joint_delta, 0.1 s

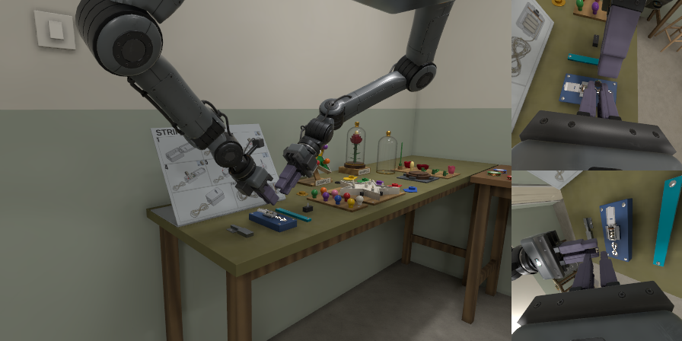R joints 28 40 -76 95 -33 -5 -66, 320 -26 105, 0 71 -70, 0 -70 -71, 16. L joints 33 36 -84 89 -28 -3 -154, 329 11 79, 1 -71 -71, -100 -1 0, 11. Torso joints 610. Base. Camera -300 580 321, 76 -62 -19, -63 -77 0

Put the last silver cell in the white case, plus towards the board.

R499487496485504497494500 L500501500500499500500498 B500500500
